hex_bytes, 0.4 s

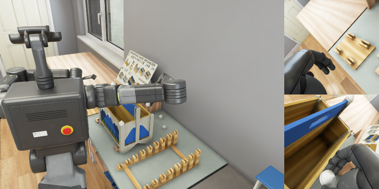R 67 667 1081, 1 100 0, -72 0 69, 26, tips 16 26 124, 24 67 125, 6 66 125, -10 43 56, -22 41 51. L -377 658 1138, -2 100 3, 28 3 -96, 60, tips 15 -9 124, 24 -84 125, 6 -84 125, -10 -40 66, -21 -39 59. Base. Camera 1719, 2 49 87, 100 -4 0

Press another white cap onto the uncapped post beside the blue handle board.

B4476157A7F480A478E2C8008008008008008008008008008008008008008008008018047FE800800800601800800800800800800800800800800800800800800800800800800
